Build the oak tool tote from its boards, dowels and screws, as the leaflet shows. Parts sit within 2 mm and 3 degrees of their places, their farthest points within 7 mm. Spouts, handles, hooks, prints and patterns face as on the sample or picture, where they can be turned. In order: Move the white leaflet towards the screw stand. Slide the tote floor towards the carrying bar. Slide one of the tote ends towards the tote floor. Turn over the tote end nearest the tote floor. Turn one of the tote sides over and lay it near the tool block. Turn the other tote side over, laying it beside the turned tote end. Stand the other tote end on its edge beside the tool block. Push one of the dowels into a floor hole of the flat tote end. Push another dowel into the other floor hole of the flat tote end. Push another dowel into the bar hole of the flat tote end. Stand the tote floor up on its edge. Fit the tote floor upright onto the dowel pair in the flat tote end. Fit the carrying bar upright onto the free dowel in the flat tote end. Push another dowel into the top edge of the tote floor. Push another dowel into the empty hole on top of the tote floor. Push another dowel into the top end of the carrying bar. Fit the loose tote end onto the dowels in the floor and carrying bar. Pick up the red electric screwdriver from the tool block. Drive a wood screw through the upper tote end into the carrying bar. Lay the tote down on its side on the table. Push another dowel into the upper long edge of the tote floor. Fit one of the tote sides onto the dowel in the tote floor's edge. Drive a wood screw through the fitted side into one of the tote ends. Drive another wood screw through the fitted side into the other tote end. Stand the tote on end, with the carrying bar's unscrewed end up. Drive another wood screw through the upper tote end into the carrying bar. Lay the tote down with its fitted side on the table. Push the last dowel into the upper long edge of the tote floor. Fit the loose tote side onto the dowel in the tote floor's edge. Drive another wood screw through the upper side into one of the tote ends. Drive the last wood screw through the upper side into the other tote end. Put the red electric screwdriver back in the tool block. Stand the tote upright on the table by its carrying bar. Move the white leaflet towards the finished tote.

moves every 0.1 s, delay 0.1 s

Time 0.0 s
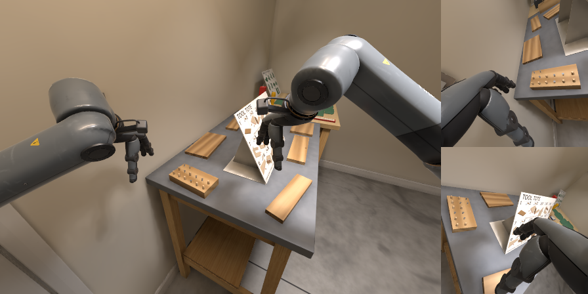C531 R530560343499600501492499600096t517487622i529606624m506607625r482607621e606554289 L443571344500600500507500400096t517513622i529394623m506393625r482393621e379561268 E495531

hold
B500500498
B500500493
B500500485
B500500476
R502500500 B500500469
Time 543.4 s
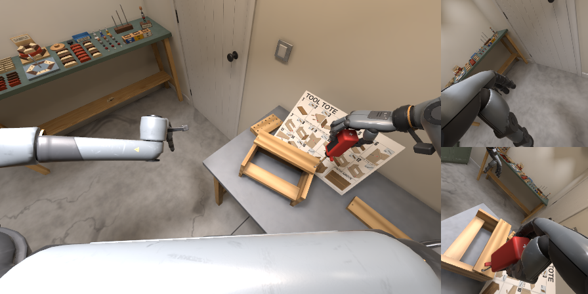C558 R596611324502600503426500567036t511520622i526572624m506573624r486543557e616586224 L446647352500600500533500406096t517511622i529396624m506396625r482396621e386558283 E498558

hold
R502512500
R502512500
hold
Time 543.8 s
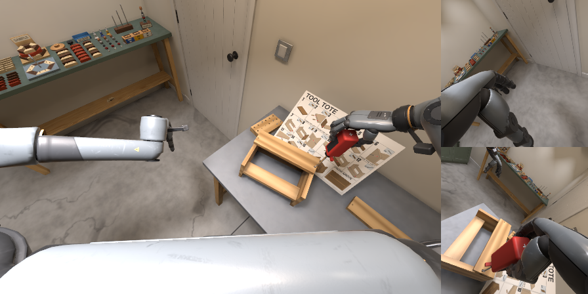C558 R596611324503600503426500567036t511520622i526572624m506573624r486543557e616586224 L446647352500600500533500406096t517511622i529396624m506396625r482396621e386558283 E498558

hold
R502513500
hold
hold
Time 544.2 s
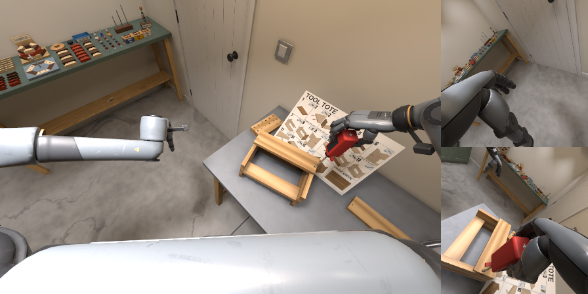C558 R596611324503600503426500567036t511520622i526572624m506573624r486543557e616586224 L446647352500600500533500406096t517511622i529396624m506396625r482396621e386558283 E498558

hold
hold
R502514500
hold
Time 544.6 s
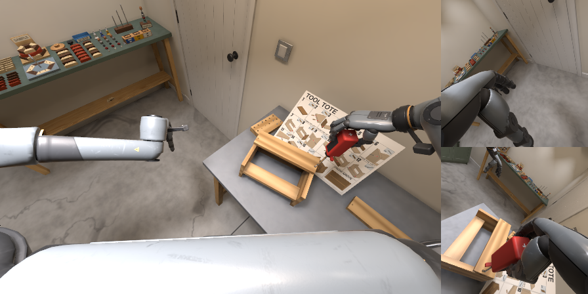C558 R596611324503600503426500567036t511520622i526572624m506573624r486543557e616586224 L446647352500600500533500406096t517511622i529396624m506396625r482396621e386558283 E498558

hold
hold
R503515500
hold
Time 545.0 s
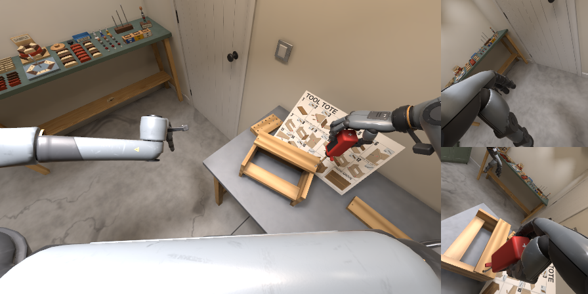C558 R596611324503600503426500567036t511520622i526572624m506573624r486543557e617586224 L446647352501600500533500406096t517511622i529396624m506396625r482396621e386558284 E498558

hold
R503515501
hold
R503516501
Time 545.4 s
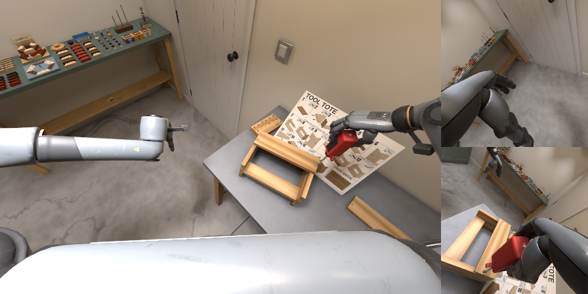C558 R596611324503600503425500567036t510521622i526572624m506573624r486543557e617586224 L446647352501600500533500406096t517511622i529396624m506396625r482396621e386558284 E498558

hold
hold
hold
R504518500
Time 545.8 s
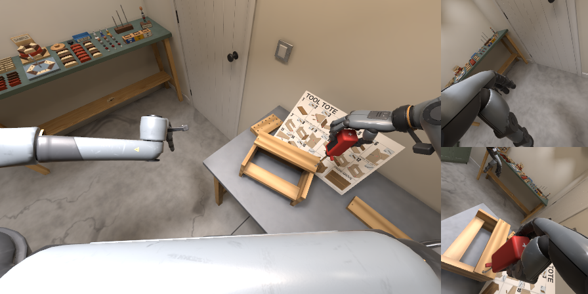C558 R596611324503600503426500567036t511521622i526573624m506573624r486543557e617586224 L446647352501600500533500406096t517511622i529396624m506396625r482396621e387558284 E498558

hold
hold
hold
hold
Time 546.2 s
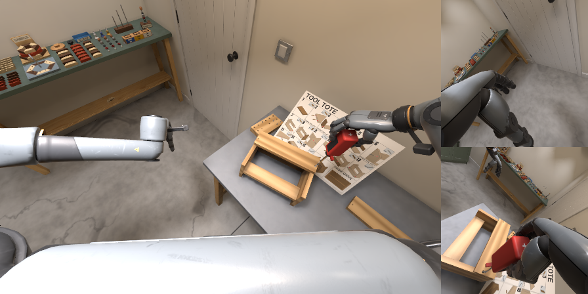C558 R596611324503600503426500567036t511521622i526573624m506573624r486543556e617586224 L446647352501600500533500406096t517511622i529396624m506396625r482396621e387558284 E498558

hold
hold
hold
hold
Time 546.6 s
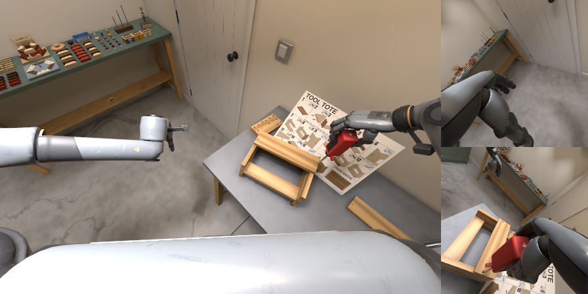C558 R596611324503600503426500567036t511521622i526573624m506573624r486543556e617586224 L446647352501600500533500406096t517511622i529396624m506396625r482396621e387558284 E498558

R503517501
R503515501
R504514501
hold
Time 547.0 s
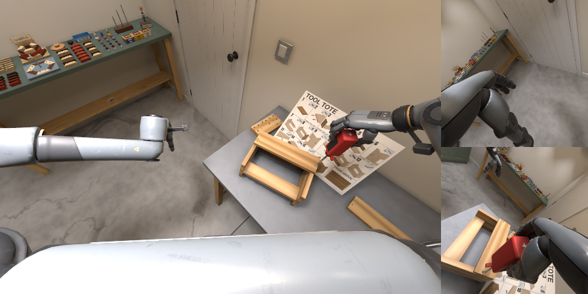C558 R596611324503600503426500567036t511521622i526573624m506573624r486543557e617586224 L446647352501600500533500406096t517511622i529396624m506396625r482396621e387558284 E498558

R503513500
hold
R502512500
hold
